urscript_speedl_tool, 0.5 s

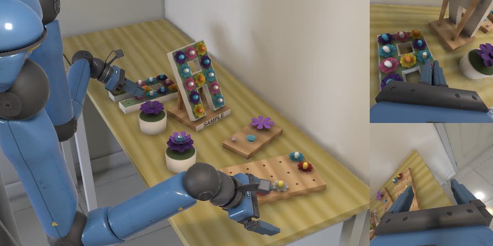R 177 793 824, 70 65 30, 5 38 -92, 94. L -178 867 1504, 81 58 4, 5 0 -100, 8. Base. Camera 922, -1 55 83, 100 2 0

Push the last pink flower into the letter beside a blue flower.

speedl(in_tool([0.000, 0.000, 0.000, 0.00, 0.00, 0.00]), a=5) # right
rq_move(0) # right
speedl(in_tool([-0.008, 0.000, 0.005, 0.00, 0.00, 0.00]), a=5) # left
rq_move(231) # left
set_base([0.000, 0.000, 0.000])
